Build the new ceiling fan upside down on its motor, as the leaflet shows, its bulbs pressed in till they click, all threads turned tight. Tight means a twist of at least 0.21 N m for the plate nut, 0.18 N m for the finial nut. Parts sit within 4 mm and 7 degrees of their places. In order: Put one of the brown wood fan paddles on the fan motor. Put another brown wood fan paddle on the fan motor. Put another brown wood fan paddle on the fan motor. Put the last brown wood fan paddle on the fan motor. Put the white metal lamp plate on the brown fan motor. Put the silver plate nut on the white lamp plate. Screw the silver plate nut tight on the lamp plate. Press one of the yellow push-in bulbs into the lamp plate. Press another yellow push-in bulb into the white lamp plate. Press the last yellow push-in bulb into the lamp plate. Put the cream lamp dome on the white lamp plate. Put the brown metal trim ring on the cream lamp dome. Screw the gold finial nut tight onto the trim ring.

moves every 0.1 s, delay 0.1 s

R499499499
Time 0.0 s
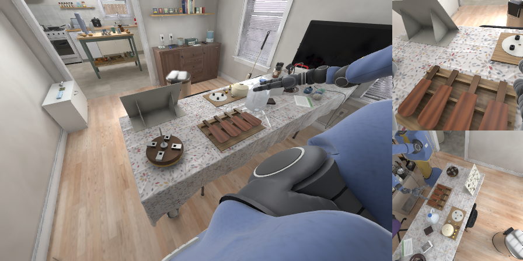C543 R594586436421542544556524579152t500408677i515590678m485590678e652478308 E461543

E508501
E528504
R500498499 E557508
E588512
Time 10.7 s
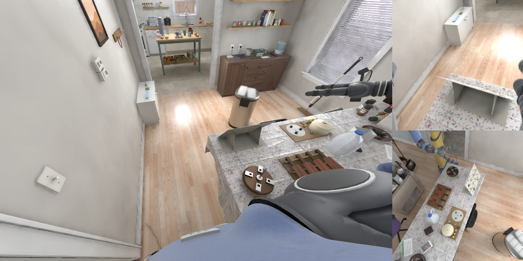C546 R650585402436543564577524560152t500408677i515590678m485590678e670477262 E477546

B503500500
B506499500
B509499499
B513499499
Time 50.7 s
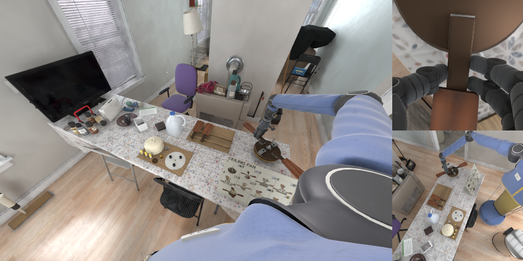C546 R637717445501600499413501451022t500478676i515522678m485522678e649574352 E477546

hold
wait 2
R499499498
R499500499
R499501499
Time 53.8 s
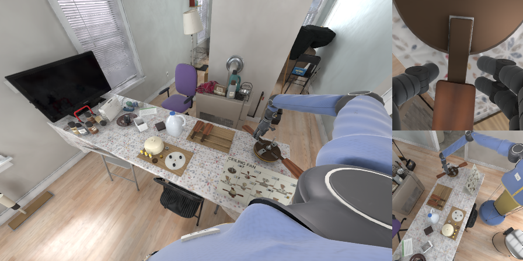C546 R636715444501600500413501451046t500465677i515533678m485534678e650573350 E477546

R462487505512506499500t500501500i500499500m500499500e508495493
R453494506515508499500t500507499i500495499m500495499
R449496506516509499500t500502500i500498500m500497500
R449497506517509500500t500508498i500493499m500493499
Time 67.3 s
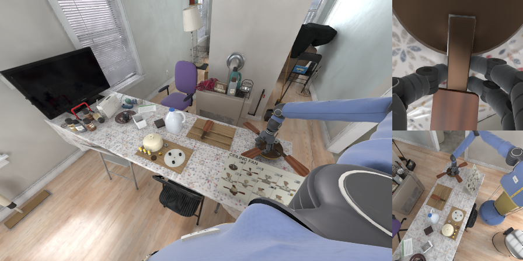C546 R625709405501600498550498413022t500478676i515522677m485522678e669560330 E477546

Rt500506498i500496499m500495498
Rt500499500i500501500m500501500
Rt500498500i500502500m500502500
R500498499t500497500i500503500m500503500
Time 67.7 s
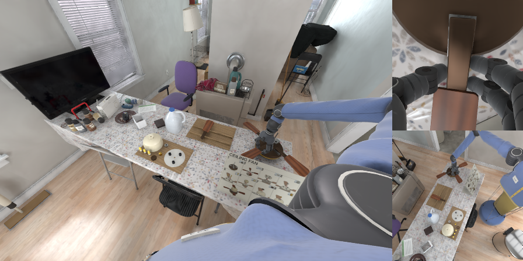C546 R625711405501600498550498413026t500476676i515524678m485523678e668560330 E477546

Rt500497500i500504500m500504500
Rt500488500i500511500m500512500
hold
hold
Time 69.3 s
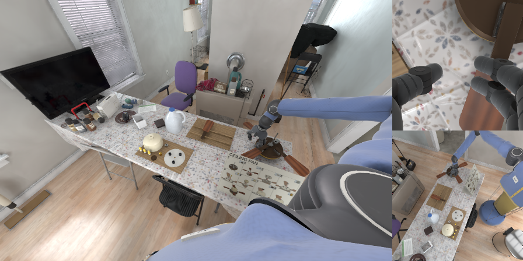C546 R607698415505598521559514421037t500469676i515530678m485529678e670559329 E477546

R456497518516493496500t500510497i500493498m500492498
R457497519516493495500t500502500i500499500m500498500
R456499520514493495500t500498501i500500501m500502501e482507526
R454500521511492497500m500504501
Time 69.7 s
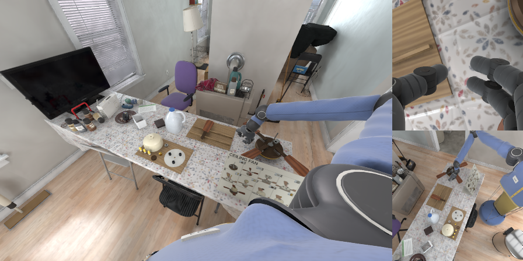C546 R591697423508591541568525431026t500476675i515525677m485524677e664562337 E477546

R453501522507492498500
R453503522504492499500
R454504522500492499500
R455505522495492499500e464506535
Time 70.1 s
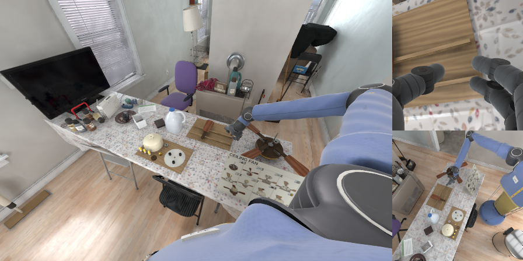C546 R568699435505586551577529444034t500471676i515527678m485527678e653566350 E477546

R455506523490492500500e457504538
R456507523487493499500
R458508522485493499500
R459507521484493499500
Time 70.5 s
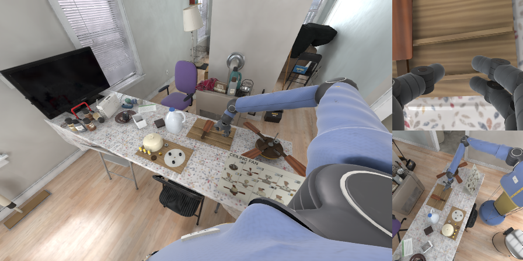C546 R549702445501593537584520449034t500471676i515527678m485527678e635568366 E477546

R460507521484493499500
R460508521484494500500
R461508521484494500500
R463508520485493500500
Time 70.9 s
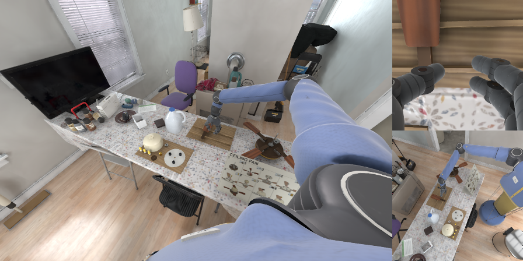C546 R532707454499599513589507455034t500471676i515527678m485527678e611571380 E477546

R467509517487494501500
R473511513490495501500
R485511506495497500500
R495509501
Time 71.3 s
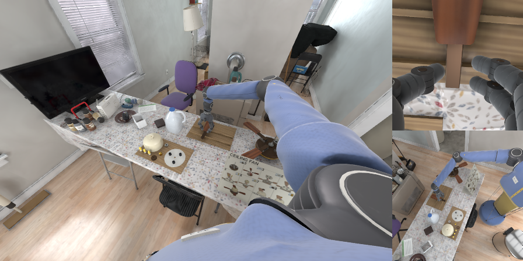C546 R519712460497600494592500462034t500471676i515527678m485527678e585576388 E477546

R501505499
hold
hold
hold
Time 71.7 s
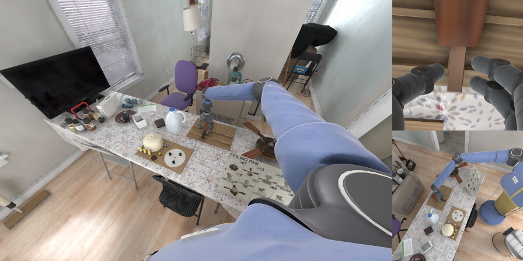C546 R519715461498600494593500462034t500471676i515527678m485527678e581578389 E477546

R498503499
R499508499500501500500
R499514498
R499517499
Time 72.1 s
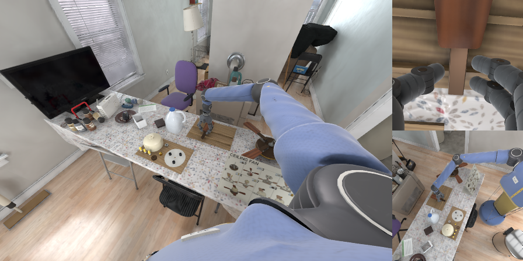C546 R519718461498600494592500461034t500471676i515527678m485527678e580580389 E477546

R499515500e485511500
R501509501
R501506501
R501505502
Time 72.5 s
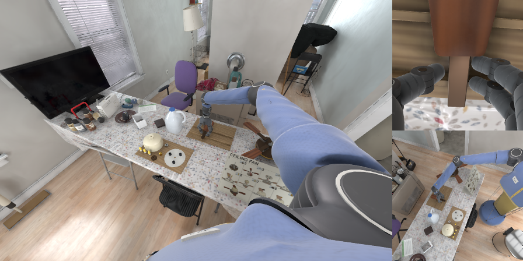C546 R519724462498600494592500461033t500471676i515527678m485527677e576583389 E477546

Rt500504500i500496500m500497501
Rt500505500i500495500m500491501
R500499499t500505500i500495500m500496500
Rt500505500i500495500m500495500
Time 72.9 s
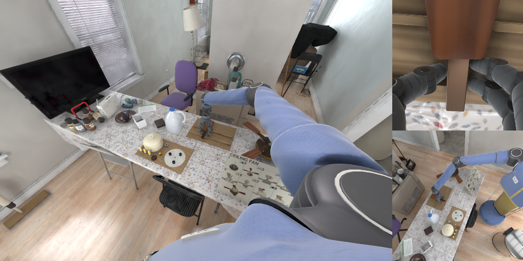C546 R519726462498600494592500461026t500475677i515524678m485523678e575584389 E477546

R500497498t500499500i500495500m500501500
Rt500505499i500496499m500495499
Rt500514495i500490496m500488496
Rt500523490i500484493m500482493
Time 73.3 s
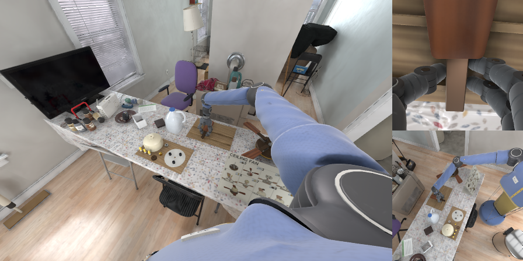C546 R519725462498600494592500461026t500475677i515522679m485523679e575584389 E477546

Rt500525489i500482493m500481493
R500495498m500481493
R500490498i500482493
R499484499
R499480499
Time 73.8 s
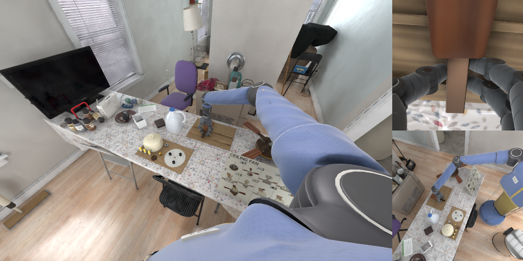C546 R519724462498600494592500461022t500477676i515521678m485521678e576583389 E477546

R500482499
R500487499
R500493499
hold
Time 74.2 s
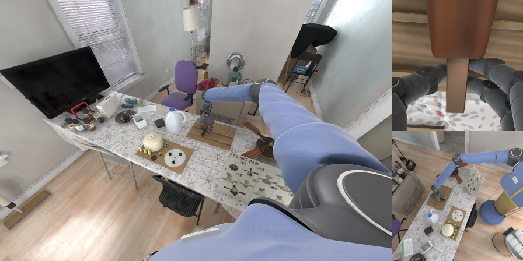C546 R519718462497600494592500461022t500477676i515521678m485521678e579580389 E477546

hold
R499492499
R502486499
R512481499501502500500
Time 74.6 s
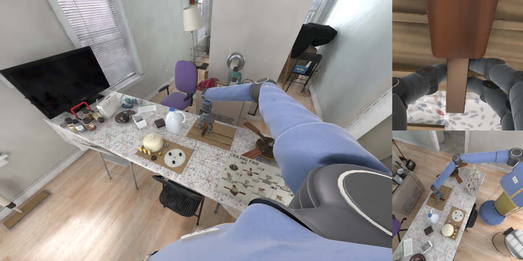C546 R519717462497600494592500461022t500477676i515521678m485521678e579579389 E477546

R523479500501503499500
R538481502500504499500
R547487503500506500500
R553491503500507500500
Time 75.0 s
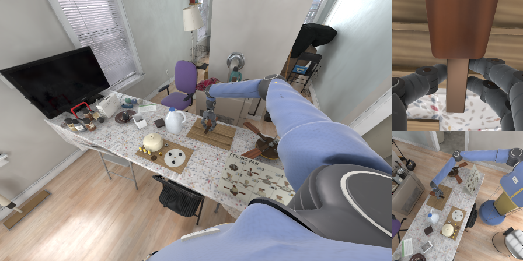C546 R526710463498600495591500459022t500477676i515521678m485521678e588574388 E477546

R552491502500506499500
R552490501500506499500
R552489500501506499500
R552490499501506499500
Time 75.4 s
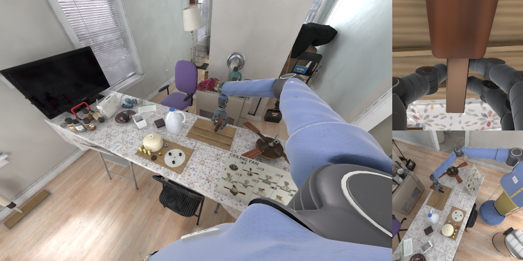C546 R552706465498600495586499449022t500477676i515521678m485521678e602572383 E477546

R551491498500506499500e521497490
R552491497500506499500e520495491
R552490496500506499500
R552491494501506499500
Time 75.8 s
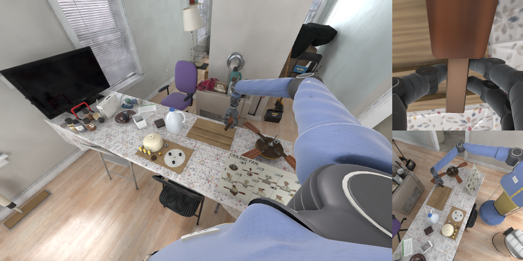C546 R575703465498600495581499441022t500477676i515521678m485521678e615568378 E477546

R551491492501506500500
R552491490500507500500
R551491489500507499500
R551492487501506499500
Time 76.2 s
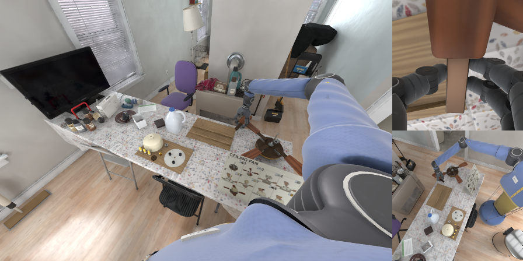C546 R595700463497600496576499435022t500477676i515521678m485521678e628566370 E477546

R550493486501506499500
R551494484500506499500
R550495483500506499500
R550495481500507499500
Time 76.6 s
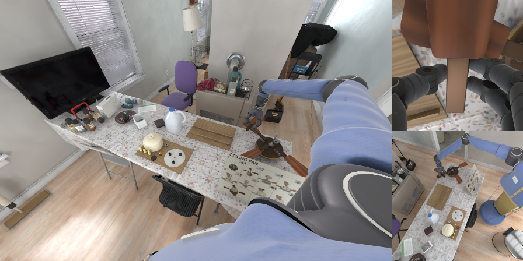C546 R620698457498600496568499427022t500477676i515521678m485521678e640565362 E477546

R548495479501506499500
R548496478501506499500e518498484
R548497477500506500500e515498485
R547498477500506500500
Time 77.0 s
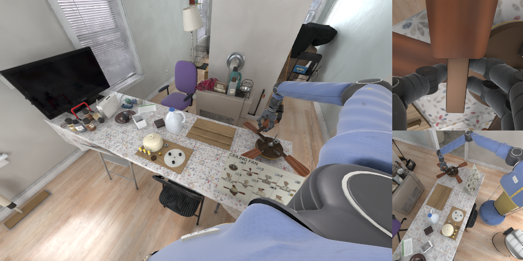C546 R642698448498600497561499421022t500477676i515521678m485521678e651563352 E477546

R548499477501506499500
R547499476501506499500
R544501476500506499500
R536506480500505499500
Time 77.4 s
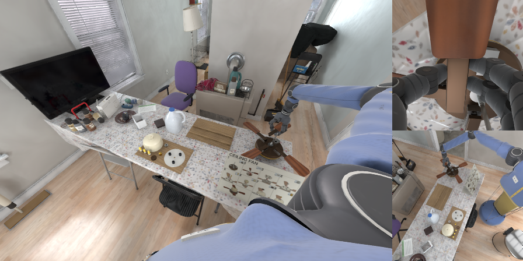C546 R663698439498600498553499415022t500477676i515521678m485521678e659562342 E477546

R525512486500504499500
R512513492
R502510497
R499504498
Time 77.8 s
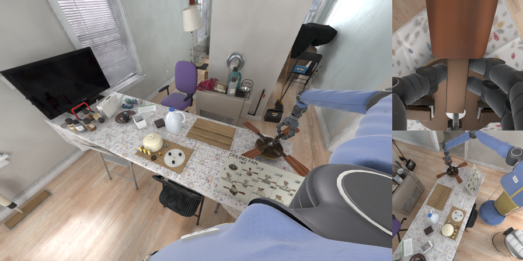C546 R675702434498600497548499412022t500477676i515521678m485521678e661563340 E477546

R499499498
R500498497501500500500
hold
hold
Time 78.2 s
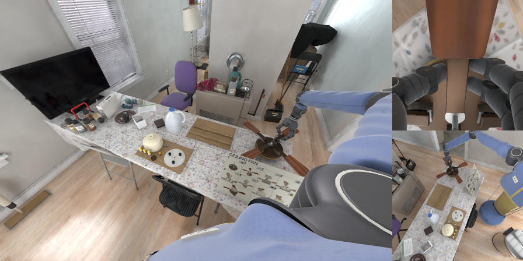C546 R675705433498600497548499412022t500477676i515521678m485521678e661564339 E477546

hold
R499497499
hold
R499496499
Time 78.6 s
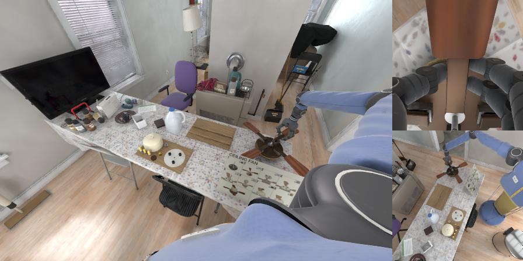C546 R675705433498600498548499412022t500477676i515521678m485521678e661564339 E477546

hold
R499497499
hold
hold
R500499498
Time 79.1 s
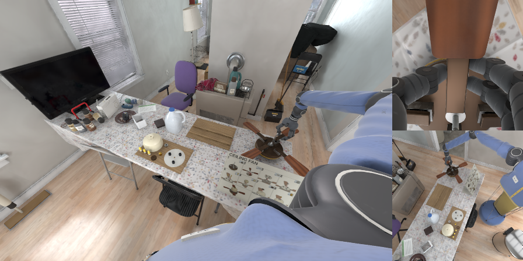C546 R675705433498600498548499412022t500477676i515521678m485521678e661564339 E477546

R500501497501500499500
R500502497502501499500
R500501497
R500499498501500500500
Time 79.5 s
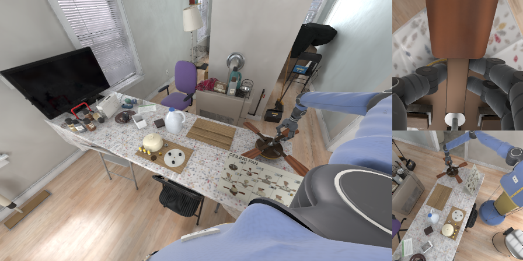C546 R675706433498600499548500412022t500477676i515521678m485521678e662564339 E477546

hold
hold
R499499498
R500500497
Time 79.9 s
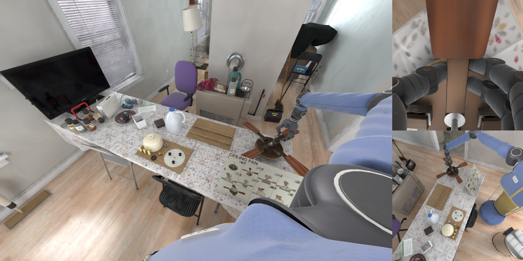C546 R675706433498600499548500412022t500477676i515521678m485521678e662564338 E477546

R500500497
R499500498
R498500499
R498500498
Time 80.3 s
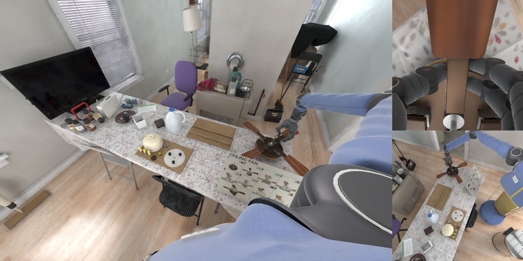C546 R675708432498600499548500412022t500477676i515521678m485521678e662564338 E477546

hold
hold
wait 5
R500500498
R500502498
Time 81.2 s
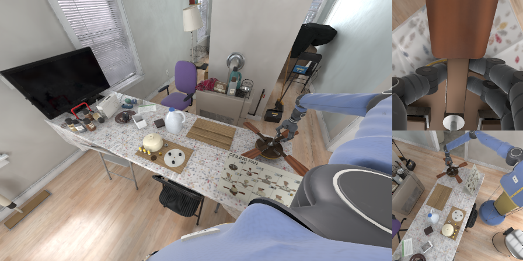C546 R675708432498600499548500412022t500477676i515521678m485521678e662564338 E477546

R499502499
R499502499t500518493i500485494m500485495
Rt500506498i500495498m500495498
R500498498t500499500i500501500m500501500
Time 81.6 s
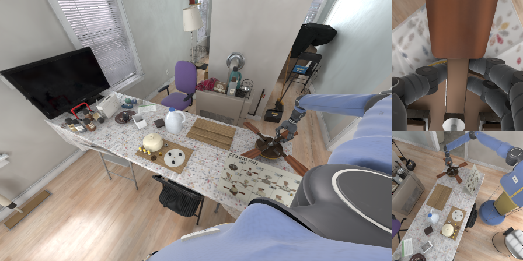C546 R675710432498600499548500412022t500477676i515521678m485521678e661565339 E477546

Rt500498500i500502500m500502500
Rt500497500i500503500m500503500
Rt500497500i500504500m500504500
Rt500488500i500512500m500512500
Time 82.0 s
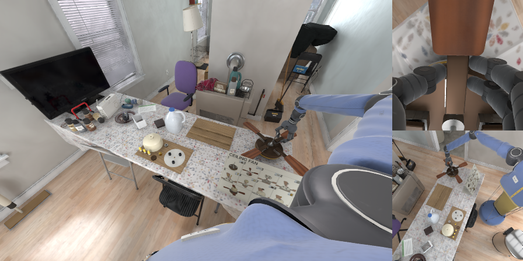C546 R675710432498600499548500412028t500474677i515524678m485524678e661565339 E477546

Ri500512500m500511500
hold
hold
R499497498i500501500
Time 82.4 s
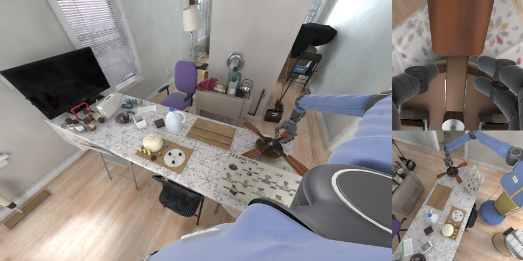C546 R675710432498600499548500412050t500463677i515536678m485535678e661565339 E477546

R499492498m500501500
R499485499
R497476500
R493470501502499500500t500504500i500495500m500496500
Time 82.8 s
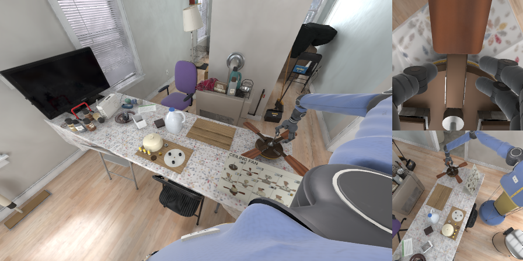C546 R675707432499600500548500412052t500462677i515537678m485536678e662564338 E477546

R481472507505498498500t500505500m500495500
R466479514508496496500t500505500i500495500m500495500
R455484520510495495500t500505500i500495500m500495500
R452487522512495494500t500505500i500495500m500495500
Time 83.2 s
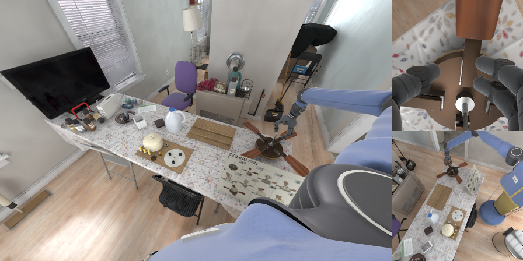C546 R667697436501600507551505414043t500466677i515532678m485532678e667560333 E477546

R450487523513495494500t500502499i500498499m500498499e499497502
R451488521512495494500t500510497i500492498m500492498e495498508
R450489521511494495500t500504499i500497499m500497499
R449492520511494495500t500510497i500492498m500492498
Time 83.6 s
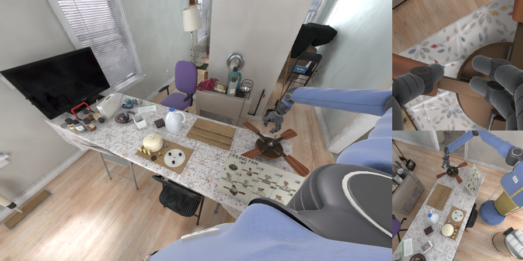C546 R646692447510596525558515420032t500472675i515527677m485527677e667559332 E477546

R449495519510494496500t500496502i500502501m500502501
R449498517508494497500
R448501517507494498500
R448502517506494498500m500502501
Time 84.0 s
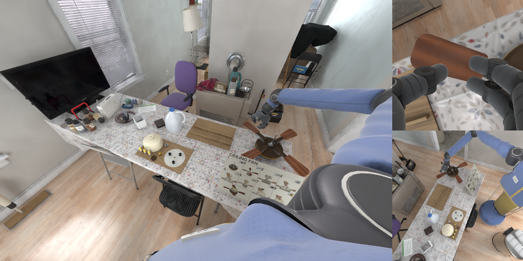C546 R624690456513591539566521428028t500474676i515525677m485525677e662560339 E477546

R447504516506494499500e478506526
R447505514505494500500
R447504511504493499500
R448505508503493499500
